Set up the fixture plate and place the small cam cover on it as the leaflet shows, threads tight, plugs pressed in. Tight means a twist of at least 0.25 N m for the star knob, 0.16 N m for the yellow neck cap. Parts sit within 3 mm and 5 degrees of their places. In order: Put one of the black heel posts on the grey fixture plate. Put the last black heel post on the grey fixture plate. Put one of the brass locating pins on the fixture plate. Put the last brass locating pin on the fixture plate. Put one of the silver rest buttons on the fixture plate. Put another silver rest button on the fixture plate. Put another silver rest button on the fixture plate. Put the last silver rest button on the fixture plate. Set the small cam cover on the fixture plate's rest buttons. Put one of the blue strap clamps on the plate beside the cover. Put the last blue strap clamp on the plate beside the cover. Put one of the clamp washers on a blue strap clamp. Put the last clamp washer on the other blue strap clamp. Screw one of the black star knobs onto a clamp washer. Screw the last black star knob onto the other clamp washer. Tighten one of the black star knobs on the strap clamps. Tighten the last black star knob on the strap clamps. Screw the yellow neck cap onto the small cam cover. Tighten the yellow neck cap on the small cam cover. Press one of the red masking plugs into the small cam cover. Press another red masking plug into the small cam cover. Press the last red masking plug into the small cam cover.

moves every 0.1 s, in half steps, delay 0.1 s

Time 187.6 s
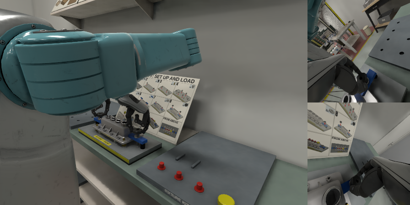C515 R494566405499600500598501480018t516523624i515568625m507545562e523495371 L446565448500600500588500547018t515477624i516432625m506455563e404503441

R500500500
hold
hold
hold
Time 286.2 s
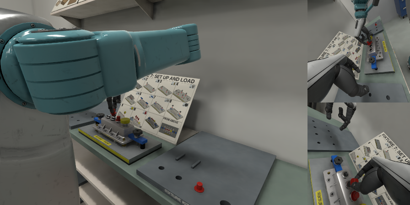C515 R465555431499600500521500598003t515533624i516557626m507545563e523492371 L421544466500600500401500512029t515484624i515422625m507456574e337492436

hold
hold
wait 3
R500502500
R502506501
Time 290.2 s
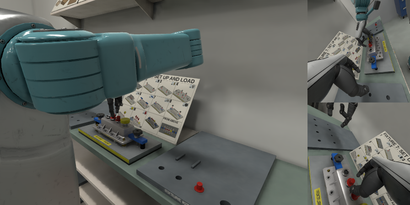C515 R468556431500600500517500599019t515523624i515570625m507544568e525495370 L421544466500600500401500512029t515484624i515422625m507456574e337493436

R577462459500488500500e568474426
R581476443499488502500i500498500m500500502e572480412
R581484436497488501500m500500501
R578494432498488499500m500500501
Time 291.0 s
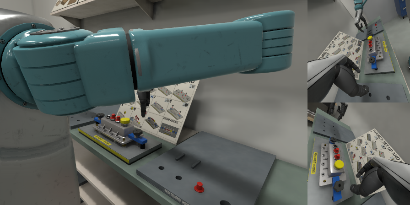C515 R501549406500600501499499600014t516526624i515568625m506543574e551492331 L421544466500600500401500512029t515484624i515422625m507456574e337493436

R572514424498488499500e515516375
R569516424497488501500
R567518423499488502500
R566526422500486500500
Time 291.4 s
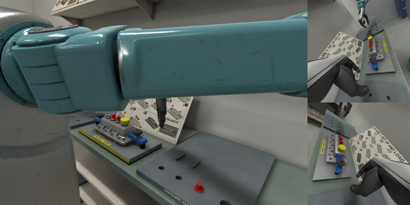C515 R517552387499600500489500599014t516526624i515568625m506543574e553499298 L421544466500600500401500512029t515484624i515422625m507456574e337492436

R566526422498486499500
R562528420498488499500
R558532420498488499500
R555538421498488499500e455530418
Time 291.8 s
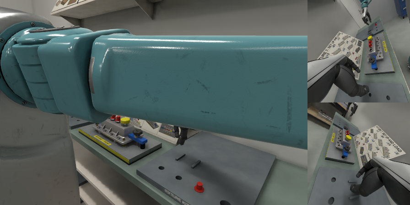C515 R529557372499600500481500598014t516526624i515568625m506543574e548504280 L421544466500600500401500512029t515484624i515422625m507456574e337492436

R549544422498488499500
R536552429500488500500
R523554437500488500500
R509544457498492499500
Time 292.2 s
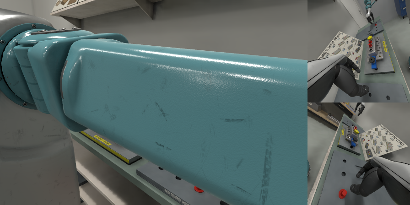C515 R539569354499600500472499596014t516526624i515568625m506543574e537510262 L421544466500600500401500512029t515484624i515422625m507456574e337493436

R500530477498494499500
R497518489
R499506497
hold
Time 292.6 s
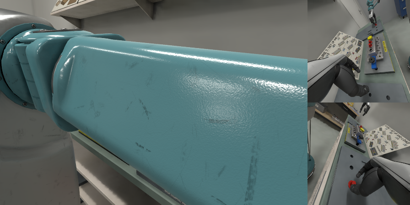C515 R538573351499600500469500595014t516526624i515568625m506543574e535510260 L421544466500600500401500512029t515484624i515422625m507456574e337493436

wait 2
R503508502
R506518501
R504524500
R503522499
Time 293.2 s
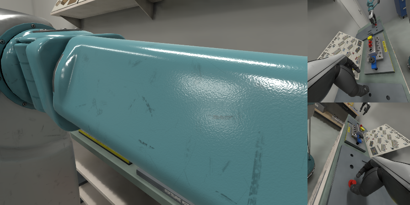C515 R539576351499600499469500595014t516526624i515568625m506543574e536510261 L421544466500600500401500512029t515484624i515422625m507456574e337493436

R501514498
hold
hold
hold
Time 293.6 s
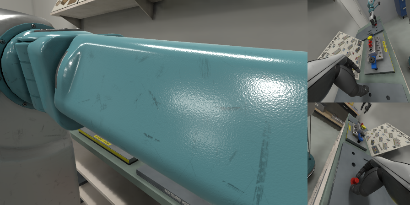C515 R539578351499600500469500595014t516526624i515568625m506543574e537510262 L421544466500600500401500512029t515484624i515422625m507456574e337493436

Rt500504500i500496500
hold
Rt500504500i500495500
Rt499504500i500495500
Ri500495500
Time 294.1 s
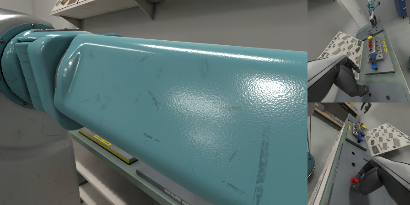C515 R539578351499600500469500595008t516530624i515563625m506543574e537510262 L421544466500600500401500512029t515484624i515422625m507456574e337493436

Rt500504500i501495500
Rt500504500i501495500
Rt500502499i500497499
Rt501506498i501493497m500500498
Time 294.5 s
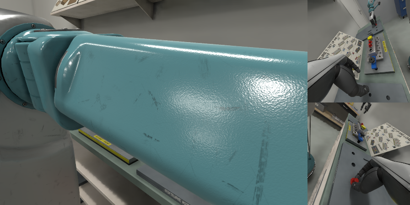C515 R539578351499600500469500595003t515533625i516560626m506543574e537510262 L421544466500600500401500512029t515484624i515422625m507456574e337493436

Rt501511496i502488495m500500497
Rt501513496i502488496m500500497
Rm500500497
Rm500500497
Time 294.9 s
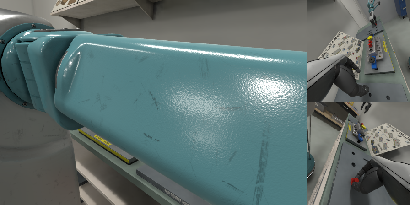C515 R540578351499600500469500595002t515534624i516558625m506544571e537510262 L421544466500600500401500512029t515484624i515422625m507456574e337493436

Ri502488496m500500497
Rm500500497
R500494500
R500482500m500500497
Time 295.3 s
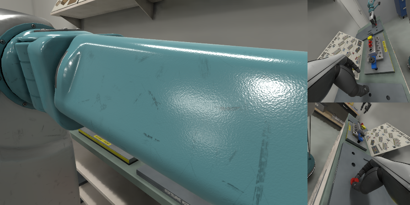C515 R539578351499600500469500595002t515534624i516558625m506544567e537510262 L421544466500600500401500512029t515484624i515422625m507456574e337493436

R498464511500502500500
R500446528500506500500t502512496m500500497
R490438550500510500500
R472438569500512500500
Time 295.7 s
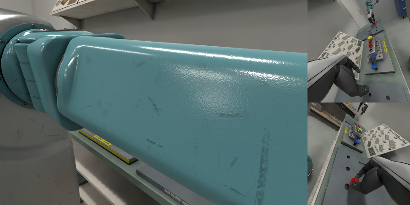C515 R539569355499600500472500596002t515534624i516558625m506544564e537509262 L421544466500600500401500512029t515484624i515422625m507456574e337493436

R456442581500512500500m500501499
R447450585500512500500
R438460584500512500500
R433466584502514501500e542468603
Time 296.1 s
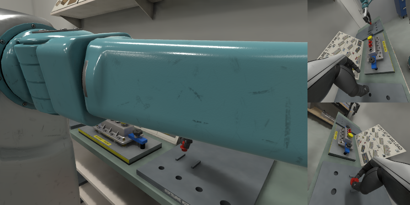C515 R530557372500600499481501598003t515534624i516558625m506545563e546506276 L421544466500600500401500512029t515484624i515422625m507456574e337493436

R431470583502514501500
R431472583500514500500
R427478583500514500500
R425480582502512501500
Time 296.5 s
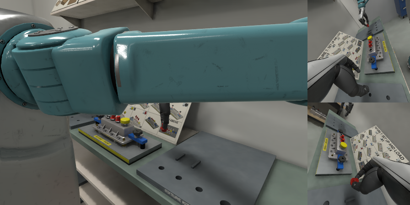C515 R513551393500600499492501600003t515534624i516558625m506545563e554496307 L421544466500600500401500512029t515484624i515422625m507456574e337493436

R424482581502512501500e485464630
R422486580502514501500
R422488580502514501500
R421492577502512501500
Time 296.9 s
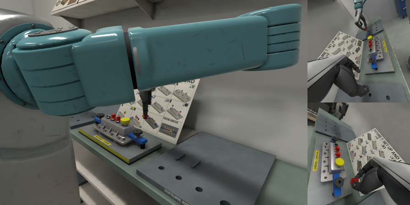C515 R496547410499600499501501600003t515534624i516558625m506545563e549490335 L421544466500600500401500512029t515484624i515422625m507456574e337493436

R418496575500512500500e441484614
R416498574501514498500e430486610
R414502573503514499500e424494599
R413508570502512501500e420506590
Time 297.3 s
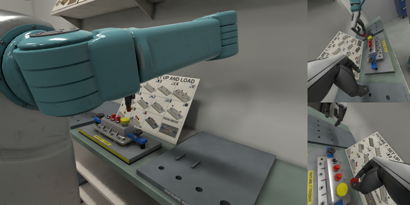C515 R480547425500600499510501599003t515534624i516558625m506545563e539488354 L421544466500600500401500512029t515484624i515422625m507456574e337493436

R415518559502512501500e417508579
R417528547502510501500
R432534530501508498500
R457532510501506498500
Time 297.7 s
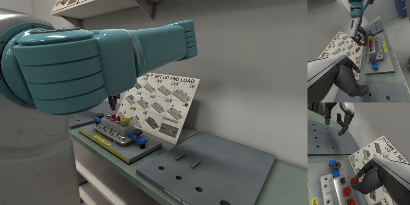C515 R462551437499600499518501598003t515534624i516558625m506545563e521489371 L421544466500600500401500512029t515484624i515422625m507456574e337492436

R480522498502504501500
R495510497
hold
R500500500
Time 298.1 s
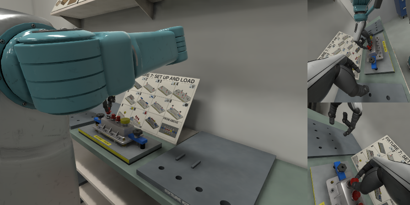C515 R458555437499600500521500598003t515534624i516558625m506545563e516492375 L421544466500600500401500512029t515484624i515422625m507456574e337493436

hold
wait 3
R500502500
R502508501
R502512501
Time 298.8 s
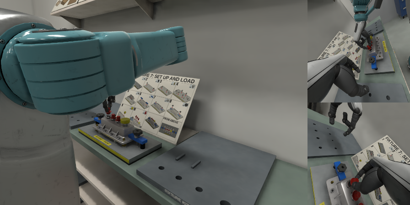C515 R458555437499600500521500598003t515534624i516558625m506545563e516493375 L421544466500600500401500512029t515484624i515422625m507456574e337493436

R500512500t503511497
R500510500
R500510500
R500510500
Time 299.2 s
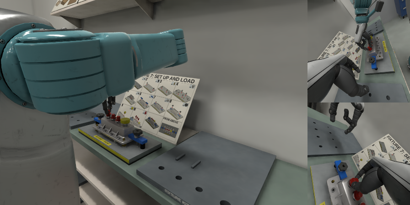C515 R458558437499600500521500598003t516534624i516558625m506545563e516494376 L421544466500600500401500512029t515484624i515422625m507456574e337493436

R500512500
R500514500
R501518498
R501520498
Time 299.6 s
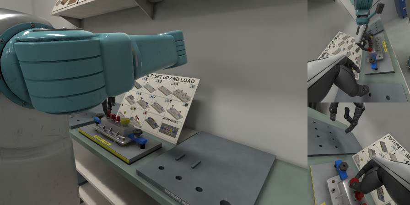C515 R458559437499600500521500598003t516534624i516558625m506545563e516495376 L421544466500600500401500512029t515484624i515422625m507456574e337493436

R501522498
R501520498
R501516498
hold
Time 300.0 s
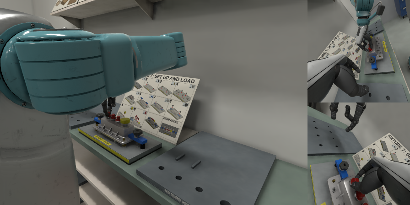C515 R458560437499600501521499598003t516534624i516558625m506545563e516496376 L421544466500600500401500512029t515484624i515422625m507456574e337493436

hold
R499500502500500500500
hold
hold
R500504500
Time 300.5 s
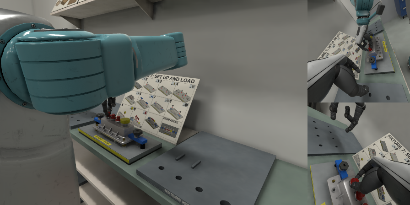C515 R458560437499600501521499598003t516533624i516558625m506545563e516496376 L421544466500600500401500512029t515484624i515422625m507456574e337493436

R500500500t501513496
hold
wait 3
R500510500500498500500t501506498i501494498
R499516497498496499500t500501500i500500501
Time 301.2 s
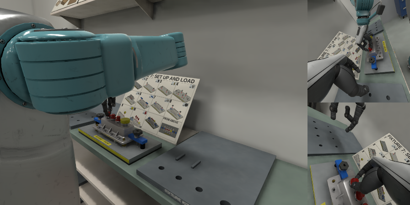C515 R458560437499600501521499598003t516533624i516558625m506545563e516496376 L421544466500600500401500512029t515484624i515422625m507456574e337493436

R499516497t500499500i500501500
Rt500498500i500502500
Rt500498500i500503500
R499512497t500497500i499504500
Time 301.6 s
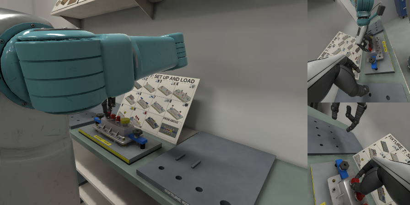C515 R458561437500600501519499598005t516531624i516558625m506545563e516497376 L421544466500600500401500512029t515484624i515422625m507456574e337493436

R499502497t500491500i499513500m500499504
R503488495t500483500i499521501
R516462488500498500500t500486500i500522500m500498505
R533444475500494500500t500493500i500508500m500500506
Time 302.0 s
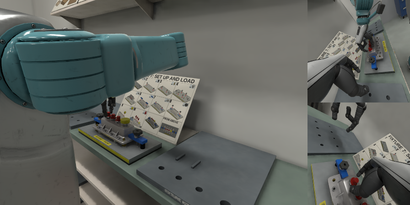C515 R459559436500600500519500598025t516519624i515575625m506544567e516496376 L421544466500600500401500512029t515484624i515422625m507456574e337493436

R554446458500492500500t500499500i500499500m500500506e561462450
R574454443499492502500m500501505e577468431
R584464438497490501500e583474416
R586472434498490499500
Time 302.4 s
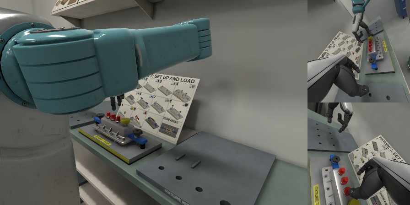C515 R472548427499600500513500599030t515516624i515577625m507544574e529489365 L421544466500600500401500512029t515484624i515422625m507456574e337492436

R586478434498490499500
R587482433498490499500
R587486433498492499500
R587488433499492502500e548508380
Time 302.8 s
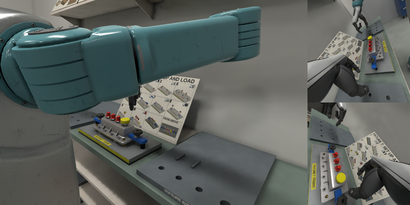C515 R493543410500600500505500600029t515516624i515577625m507544574e548488338 L421544466500600500401500512029t515484624i515422625m507456574e337492436

R587490433499490502500
R587494433498490499500
R583500437498492499500
R576504444498492499500
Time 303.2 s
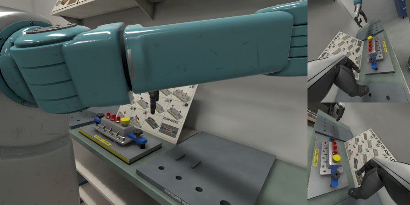C515 R509542397499600500499500600029t516516624i515577625m507544574e553491317 L421544466500600500401500512029t515484624i515422625m507456574e337492435

R556508459498494499500
R533510475500496500500
R515508490
hold
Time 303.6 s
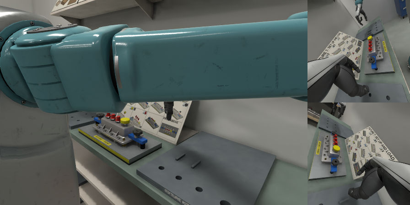C515 R520543389499600500495500600029t515516624i515577625m507544574e553497299 L421544466500600500401500512029t515484624i515422625m507456574e337492436

hold
R500500500
hold
hold
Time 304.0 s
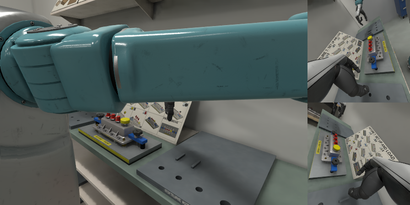C515 R520543389499600500495500600029t515516624i515577625m507544574e553497299 L421544466500600500401500512029t515484624i515422625m507456574e337492436

hold
hold
hold
